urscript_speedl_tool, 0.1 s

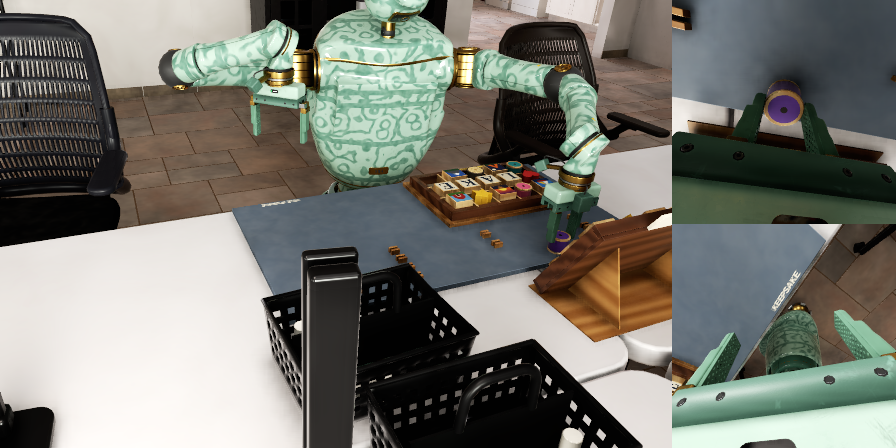R -118 486 1290, 0 100 -1, -93 0 37, 110. L 507 629 1094, -1 100 1, 93 1 36, 42. Base. Camera 681, 1 49 87, 100 -3 0

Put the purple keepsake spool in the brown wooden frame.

speedl(in_tool([0.000, 0.000, 0.000, 0.00, 0.00, 0.00]), a=5) # right
rq_move(0) # right
speedl(in_tool([0.000, 0.000, 0.000, 0.00, 0.00, 0.00]), a=5) # left
rq_move(180) # left
set_base([0.000, 0.000, 0.00])
